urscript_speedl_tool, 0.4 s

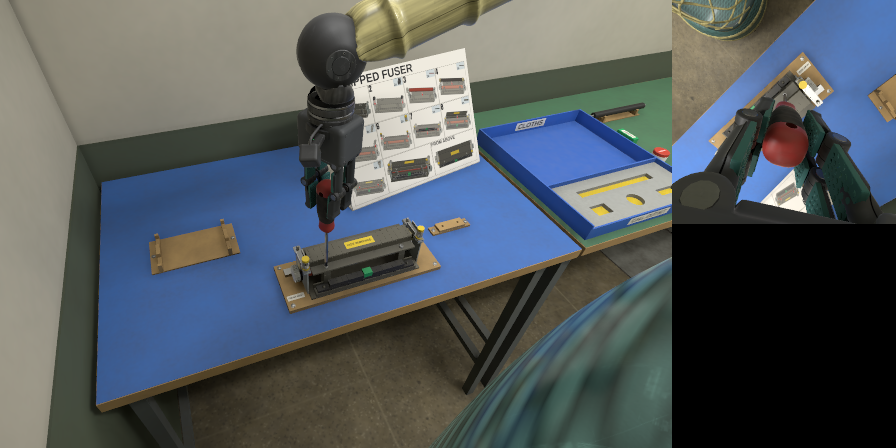R 1 431 510, 0 100 0, -79 0 61, 31. Base. Camera 671, 2 69 72, 100 -3 0

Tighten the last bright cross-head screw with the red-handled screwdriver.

speedl(in_tool([-0.006, -0.001, 0.000, -0.01, 0.00, -1.81]), a=5)
rq_move(206)
set_base([0.000, 0.000, 0.000])
